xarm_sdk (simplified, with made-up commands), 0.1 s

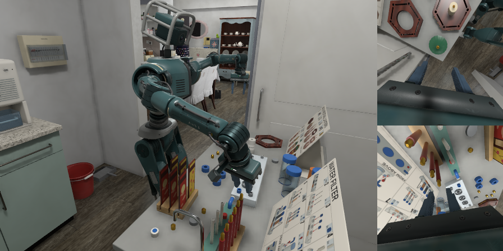R 539 -509 1017, 14 37 -92, -93 36 0, 30. L 359 341 1112, 0 0 -100, -98 -18 0, 60. Base. Camera 592 -1092 1436, -35 86 -37, 93 38 1
right.set_servo_cartesian([539.1, -509.0, 1017.0, 179.7, 23.4, -111.5])
right.set_gripper_position(230)
left.set_servo_cartesian([359.4, 340.7, 1112.2, 180.0, -0.1, -79.8])
left.set_gripper_position(466)
base.move(0.0, 0.0, 0.0)

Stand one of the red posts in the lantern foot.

right.set_servo_cartesian([539.5, -508.4, 1009.8, 180.2, 23.2, -111.0])
left.set_servo_cartesian([359.4, 341.1, 1112.4, 180.0, -0.1, -79.8])
base.move(-0.1, 0.1, 0.0)
